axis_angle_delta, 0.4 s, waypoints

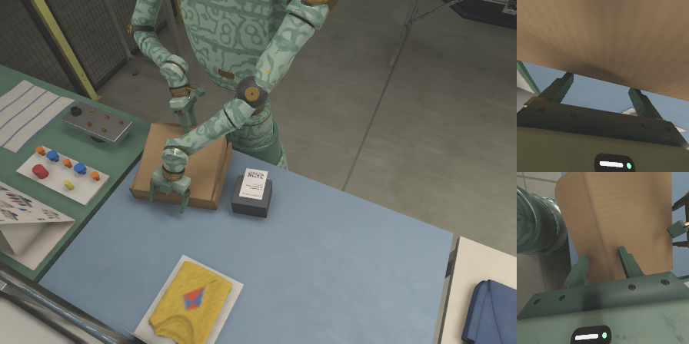R 270 -98 132, 30 28 -91, 91 20 36, 55. L 540 -37 55, 43 -12 -90, -10 98 -18, 100. Base. Camera 900 502 1060, -49 -26 -83, -43 90 -3

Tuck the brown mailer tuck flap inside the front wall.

right position: 0.8 0.7 0.0; rotation: -0.02 0.05 -1.00 1.9; gripper: 5.5
left position: 0.0 0.0 0.0; rotation: -0.92 -0.20 0.33 0.1
base: 0.0 0.0 0.0
